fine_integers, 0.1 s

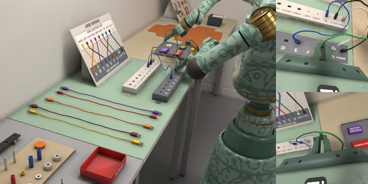R 565 -204 159, 71 0 -70, 1 -100 0, 11. L 437 -25 69, 71 1 -71, 1 -100 -1, 11. Base. Camera 71 1572 729, 30 -84 -45, -92 -37 7
56464,-20444,15872,-28962,-128,-12158,1086,43688,-2463,6914,-28966,-41,-11949,1084,0,0,0

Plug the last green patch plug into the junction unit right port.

56466,-20446,15861,-28964,-128,-12154,0,43779,-2391,6268,-28952,-45,-11940,0,-1,-7,0
